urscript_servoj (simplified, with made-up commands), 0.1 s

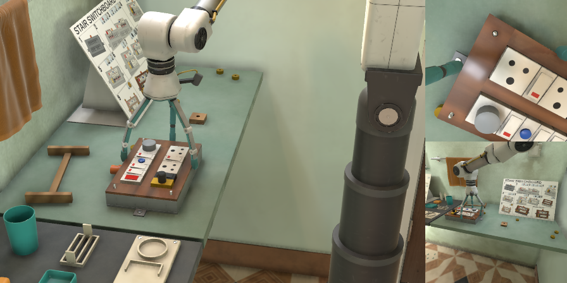R joints 68 44 -104 112 63 -70 -14, 470 -153 41, -1 1 -100, 0 100 1, 150, tips 0 -55 200, 79 46 200, -85 49 198. Torso joints 519. Base. Camera 88 1057 779, 19 -85 -49, -98 -21 -1
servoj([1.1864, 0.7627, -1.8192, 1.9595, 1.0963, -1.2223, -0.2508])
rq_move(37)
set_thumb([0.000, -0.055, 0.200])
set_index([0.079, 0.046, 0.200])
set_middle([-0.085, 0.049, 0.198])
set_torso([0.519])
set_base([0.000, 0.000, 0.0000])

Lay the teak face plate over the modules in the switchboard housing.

servoj([1.1844, 0.7646, -1.8196, 1.9582, 1.0947, -1.2179, -0.2539])
rq_move(59)
set_thumb([0.000, -0.052, 0.200])
set_index([0.065, 0.043, 0.203])
set_middle([-0.070, 0.045, 0.202])
set_base([0.000, 0.000, -0.0002])
